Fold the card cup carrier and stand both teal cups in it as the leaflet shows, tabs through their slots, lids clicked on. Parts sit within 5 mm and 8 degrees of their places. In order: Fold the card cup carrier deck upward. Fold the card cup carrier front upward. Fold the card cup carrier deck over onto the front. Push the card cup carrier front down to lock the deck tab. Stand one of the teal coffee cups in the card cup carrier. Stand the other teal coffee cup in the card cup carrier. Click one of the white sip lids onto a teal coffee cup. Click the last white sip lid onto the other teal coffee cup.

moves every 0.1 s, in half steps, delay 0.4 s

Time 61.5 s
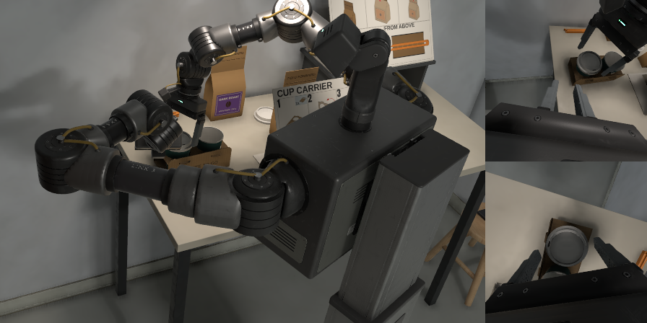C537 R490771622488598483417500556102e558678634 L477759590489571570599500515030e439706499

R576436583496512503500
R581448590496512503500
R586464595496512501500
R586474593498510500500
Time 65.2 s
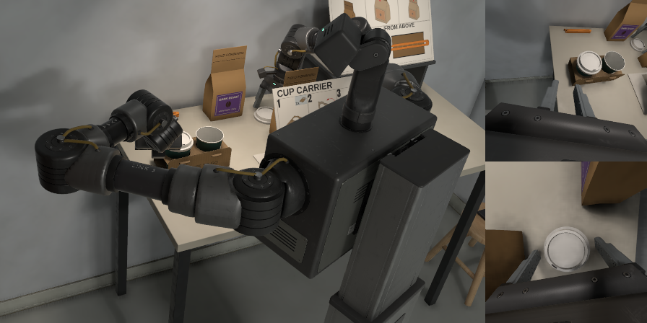C537 R559800700475595481440500580105e609705664 L477759590489571570599500515030e439706499

hold
hold
hold
hold
hold
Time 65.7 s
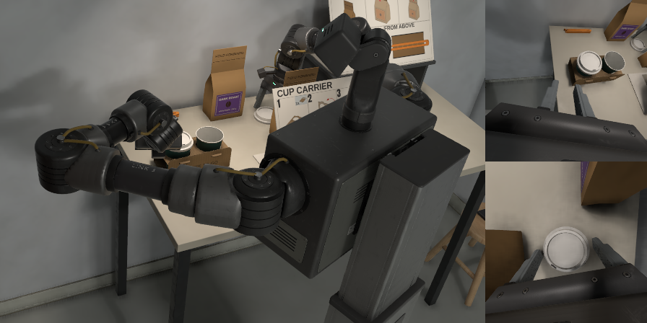C537 R559801700475595481440500580086e609705664 L477759590489571570599500515030e439706499

R502484500
R502464502
R502434502
R500410498500502500500
R490388492500508500500
R478378482500516500500
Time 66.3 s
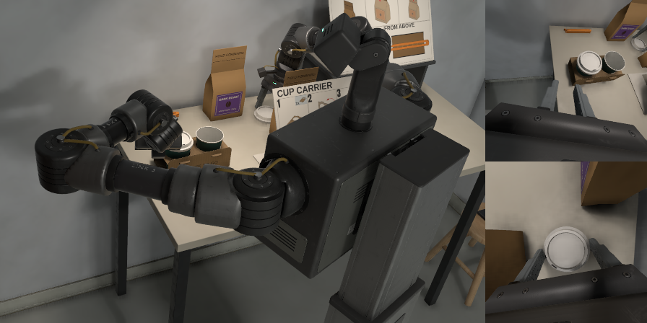C537 R560797701475595481440500580086e610703664 L477759590489571570599500515030e439706499

R461380469500528498500
R448388455498538498500
R437404439498542500500
R429422429500544500500
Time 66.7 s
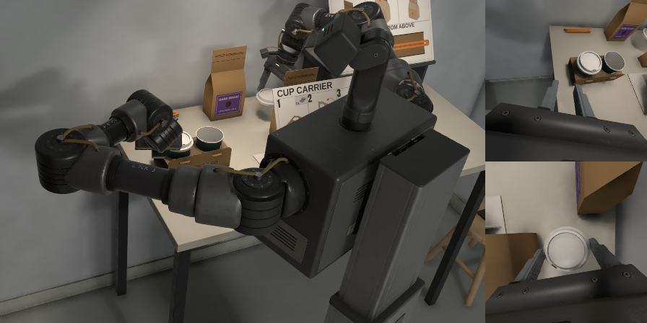C537 R558776699474595483444499583086e615690663 L477759590489571570599500515030e439706499

R426446413500544500500
R425466401498544500500
R431492391498546500500
R443512387498544500500
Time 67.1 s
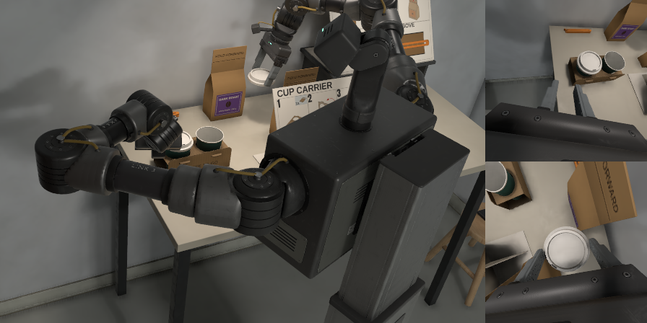C537 R543755686470595493474499597086e618680662 L477759589489571570599500515030e439706499

R454532383500544500500e454506495
R464544383500540500500
R477556384498524500500
R488560386498510500500
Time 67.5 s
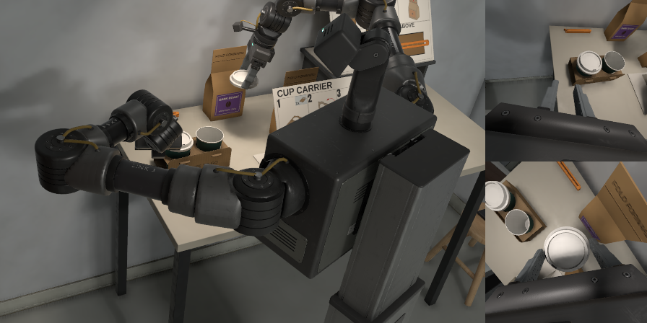C537 R531753667470595501502500600086e613679661 L477759589489571570599500515030e439706499

R497554405
R504542428
R506526456
R505514475
